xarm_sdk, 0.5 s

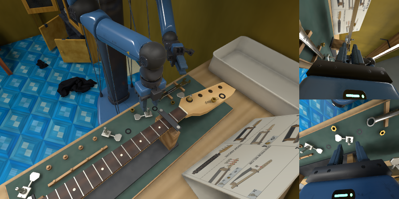R 428 -184 93, 0 0 -100, 19 98 0, 40. L 401 28 134, 86 -52 0, 0 0 100, 20. Base. Camera 697 -456 605, -44 44 -78, 66 75 6
right.set_servo_cartesian([427.8, -183.7, 93.5, 179.9, 0.2, 169.3])
right.set_gripper_position(360)
left.set_servo_cartesian([400.8, 28.5, 134.1, 90.0, -0.2, 58.9])
left.set_gripper_position(178)
base.move(0.0, 0.0, 0.0)

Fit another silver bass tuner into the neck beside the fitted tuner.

right.set_servo_cartesian([427.9, -183.8, 59.5, 179.9, 0.2, 169.3])
right.set_gripper_position(270)
base.move(0.1, 0.0, 0.0)
